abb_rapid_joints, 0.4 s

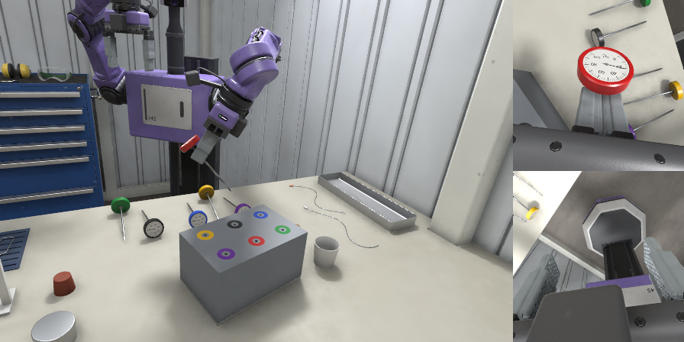R joints 145 -4 71 56 98 133 -170, 420 64 1178, 0 0 -100, 0 -100 0, 94. L joints 143 26 5 61 35 -97 118, 600 333 1029, 10 -47 -88, -98 -20 0, 3. Torso joints 627. Camera 1179 581 1258, -90 -20 -38, -24 97 7
T_ROB_R: MoveAbsJ [145.4,-3.9,71.4,56.1,98.3,133.0,-170.5], vmax, fine, tool0;
T_ROB_R: g_MoveTo 94.0;
T_ROB_L: MoveAbsJ [143.4,25.7,4.5,61.3,35.3,-97.1,118.2], vmax, fine, tool0;
T_ROB_L: g_MoveTo 2.9;
Set_torso [627.2];

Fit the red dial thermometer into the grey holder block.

T_ROB_R: MoveAbsJ [145.4,-4.0,71.4,56.0,98.3,133.2,-170.6], vmax, fine, tool0;
T_ROB_L: MoveAbsJ [139.3,33.7,3.9,52.4,42.2,-87.8,123.4], vmax, fine, tool0;
T_ROB_L: g_MoveTo 0.0;
